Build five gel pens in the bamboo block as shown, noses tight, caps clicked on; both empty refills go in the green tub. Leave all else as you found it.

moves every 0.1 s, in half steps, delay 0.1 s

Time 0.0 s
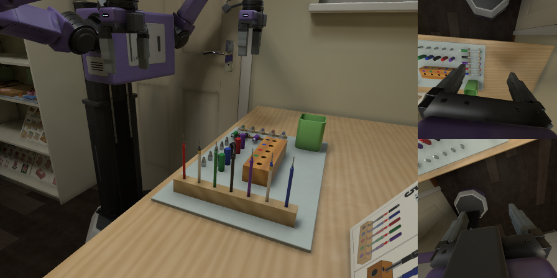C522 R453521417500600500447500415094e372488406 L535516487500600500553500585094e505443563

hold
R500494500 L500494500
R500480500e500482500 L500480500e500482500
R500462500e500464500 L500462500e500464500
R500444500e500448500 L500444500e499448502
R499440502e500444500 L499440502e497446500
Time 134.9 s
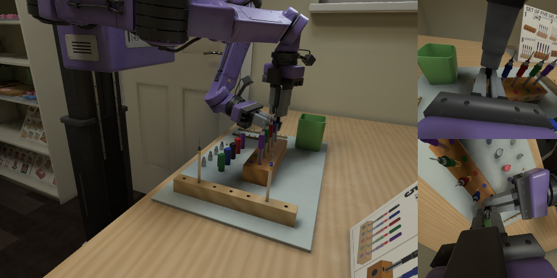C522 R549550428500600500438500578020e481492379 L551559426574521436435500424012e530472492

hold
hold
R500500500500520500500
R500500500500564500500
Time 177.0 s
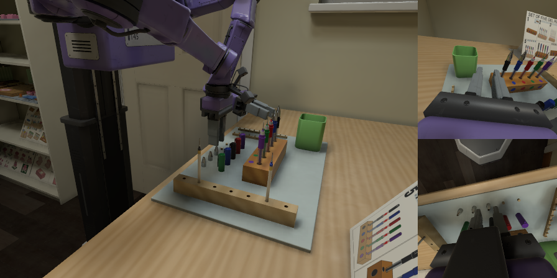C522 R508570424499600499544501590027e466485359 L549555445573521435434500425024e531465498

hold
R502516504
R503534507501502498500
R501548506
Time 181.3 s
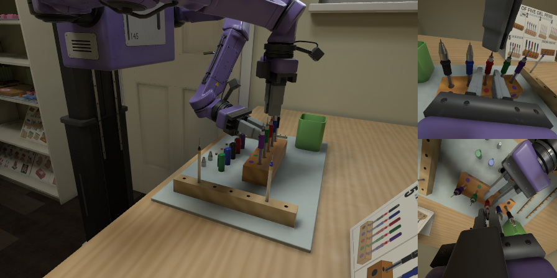C522 R541544410500600500475500597012e471479364 L540559410574521436434500425024e525477484

R500514500 L506500495
R500512500 L507500493
R500514500 L506500495
R500514500 L507500493
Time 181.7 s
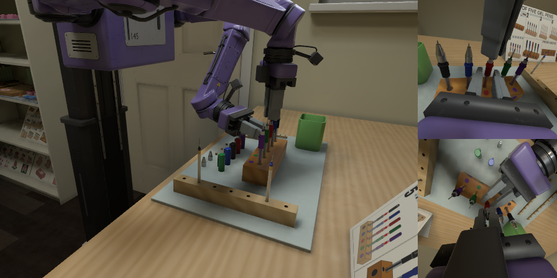C522 R541547410500600500475500597012e471480364 L541559409574521436434500425024e526478484

R500512500 L505500496
L504500498
hold
hold
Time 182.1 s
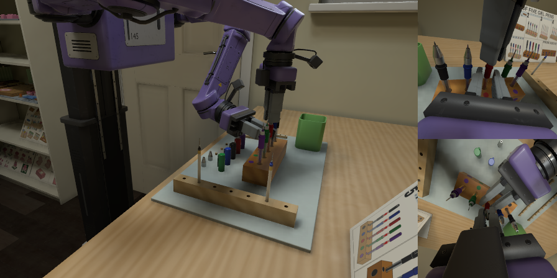C522 R541549410500600500475500597012e471481364 L542559408574521436434500425024e526478484

hold
R500502500
L500500500500500500476
hold
hold
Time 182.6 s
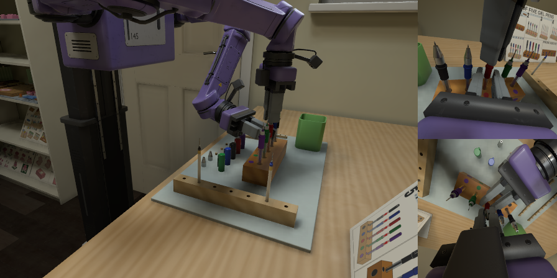C522 R541549410500600500475500597012e471481364 L542559408574521436434500425013e526478484

hold
R500502500500520500500
R500502500500564500500e500492500
R500502500500606500500
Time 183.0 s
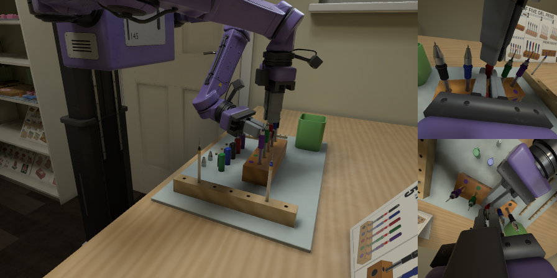C522 R541549410500600500481500598012e471481364 L542559408574521436434500425012e526478484

R500502500500630500500
R500502500500636500500e504468508
R500502500499636502500
R500502500499636502500e503472510
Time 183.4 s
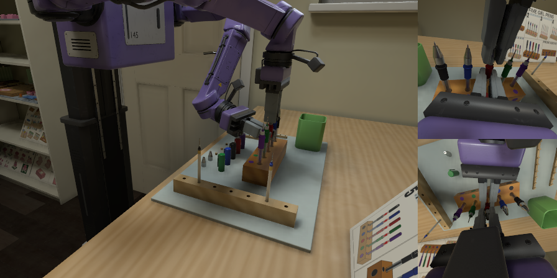C522 R541549410500600500555500583012e472476365 L542559408574521436434500425012e526478484

R500502500499636502500
R500502500500636500500
R500502500500636500500e504464515
R500502500500636500500
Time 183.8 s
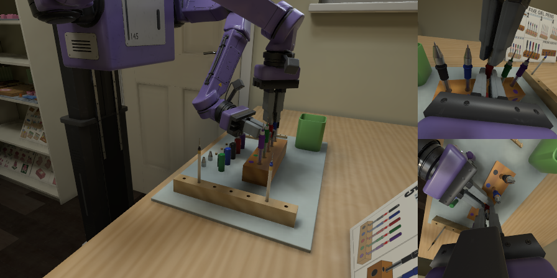C522 R541549410500600500599500515012e472470367 L542559408574521436434500425012e526478484

R500502500499636502500e504468518
R500502500500636500500
R499502502500636500500
R500502500500636500500e506462526
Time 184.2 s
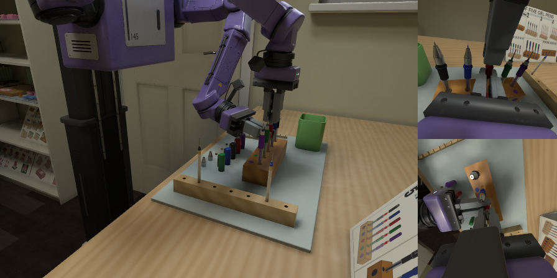C522 R541549410500600500577500437012e473463370 L542559408574521436434500425012e526478484

R499502502499636502500
R500502500500636503500e507466532
R499502502500636500500
R499502502500634500500e504466535
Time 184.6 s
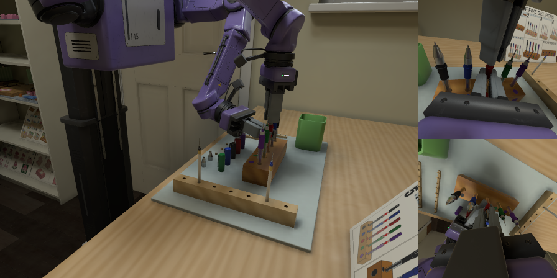C522 R541549410500600500505500400012e474456375 L542559408574520436434500425012e526478484

R499502502500634500500
R499502502500636500500e505470538
R499502502500636500500
R499502502500636500500
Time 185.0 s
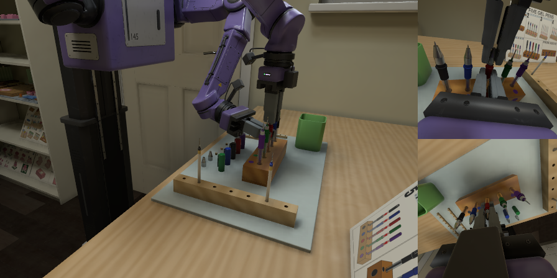C522 R541549409500600500429500429012e475450382 L542559408574520436434500425012e526478484

R499502502500636500500
R499502502500626500500e504476550
R499502502499602502500
R499502502500572500510
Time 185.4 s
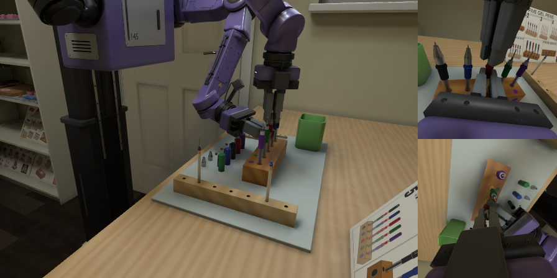C522 R541549409500600500400500502012e476444391 L542559408574520435434500425012e526478484

R499502502500538500508
hold
hold
R500500500500478500500
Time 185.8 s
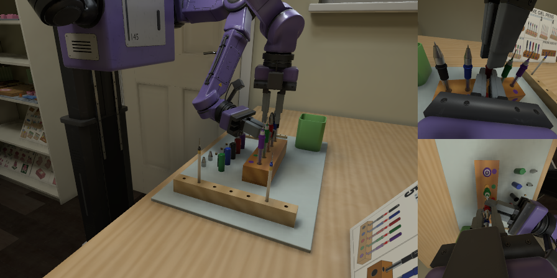C522 R541549410500600500403500526020e476443395 L542559408574521436434500425012e526478484

R500500500500434500500
R500500500502392501500e499522453
R500500500502370501500
R501500498500366500500e496532443
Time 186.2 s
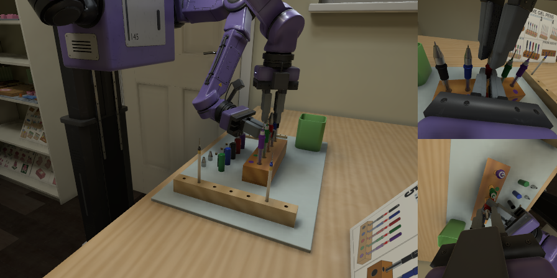C522 R541549410500600500401500484020e476444391 L542559408574521435434500425012e526478484

R500500500500364500500
R500498500500364500500e494536449
R500498500500364500500
R500500500500364500500e494540457
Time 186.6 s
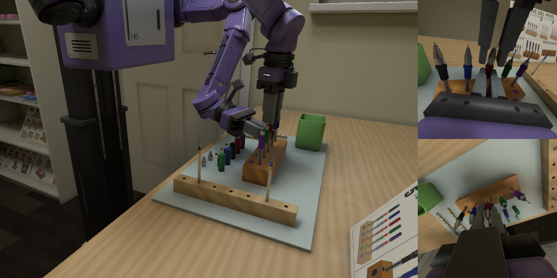C522 R541549410500600500446500416020e475450382 L542559408574521435434500425012e526478484

R500500500500364500500
R500500500500364500500
R500500500500366500500e494540467
R500500500500366500500
